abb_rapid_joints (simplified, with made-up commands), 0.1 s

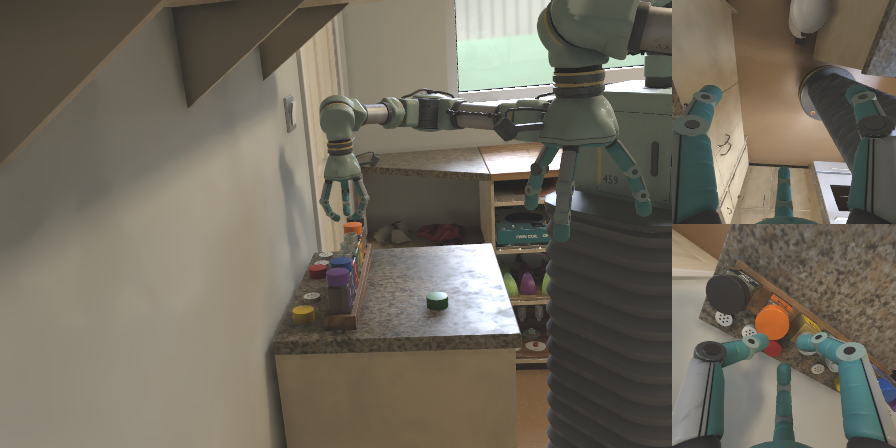R joints 101 78 -95 90 -128 119 92, 423 -540 147, 0 0 -100, 50 86 0, 37, tips 0 -28 145, 22 13 144, -22 13 144. L joints 121 40 -96 93 -111 128 -81, 483 223 317, 0 0 -100, 0 -100 0, 142, tips 0 82 147, 71 -41 147, -71 -41 147. Torso joints 370. Base. Camera 1115 804 568, -42 -86 -28, -88 46 -10
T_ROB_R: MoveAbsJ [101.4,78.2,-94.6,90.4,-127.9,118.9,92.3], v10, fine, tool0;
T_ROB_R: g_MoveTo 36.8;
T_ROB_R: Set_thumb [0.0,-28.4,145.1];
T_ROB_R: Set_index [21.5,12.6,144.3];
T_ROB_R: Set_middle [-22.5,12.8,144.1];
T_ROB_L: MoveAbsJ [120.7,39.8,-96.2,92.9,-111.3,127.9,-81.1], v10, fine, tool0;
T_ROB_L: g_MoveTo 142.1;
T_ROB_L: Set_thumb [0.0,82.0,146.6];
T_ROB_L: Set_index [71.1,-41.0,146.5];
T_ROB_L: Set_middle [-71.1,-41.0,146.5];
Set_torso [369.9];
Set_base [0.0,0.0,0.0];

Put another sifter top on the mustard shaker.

T_ROB_R: MoveAbsJ [101.9,77.8,-95.7,75.4,-129.2,118.7,78.2], v600, fine, tool0;
T_ROB_R: g_MoveTo 46.4;
T_ROB_R: Set_thumb [0.0,-31.7,146.1];
T_ROB_R: Set_index [27.1,15.9,146.5];
T_ROB_R: Set_middle [-26.9,16.2,146.2];
T_ROB_L: MoveAbsJ [120.7,39.7,-96.2,92.9,-111.3,127.9,-81.1], v10, fine, tool0;
Set_base [0.0,-0.2,0.0];
